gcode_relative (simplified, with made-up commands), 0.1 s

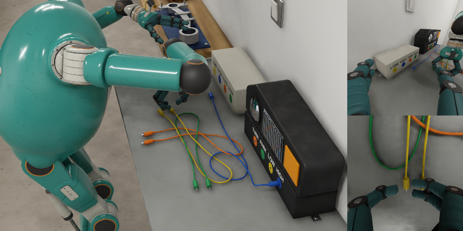R 351 -59 27, -3 14 -99, -97 -24 0, 24, tips 0 -21 129, 12 20 130, -12 20 130. L 412 195 176, 64 -74 -22, -76 -65 -2, 126, tips 0 75 145, 12 -74 147, -12 -74 147. Base. Camera 42 -1700 1097, 15 82 -55, 98 -21 -4

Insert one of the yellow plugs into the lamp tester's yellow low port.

T1 G91 G1 X0.3 Y0.3 Z-5.8 A0.0 B0.0 C0.0 S24.5
